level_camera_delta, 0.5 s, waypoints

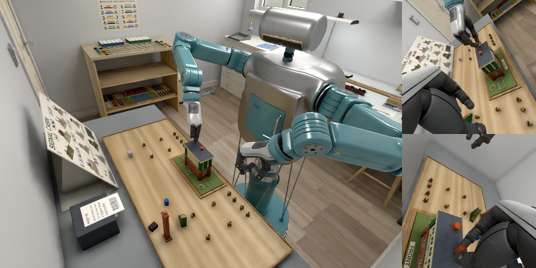R -2 507 665, 0 100 0, 6 0 -100, 2, tips 16 34 124, 17 57 126, 6 45 62. L 153 447 430, 0 100 0, 80 0 -60, 15, tips 15 -25 125, 15 -68 125, 7 -43 74. Base. Camera 680, 2 59 81, 100 -4 0

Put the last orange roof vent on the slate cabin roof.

R500507499496500498498t501510497i501490497m500500500 L500500500t500500500i500500500m500500500
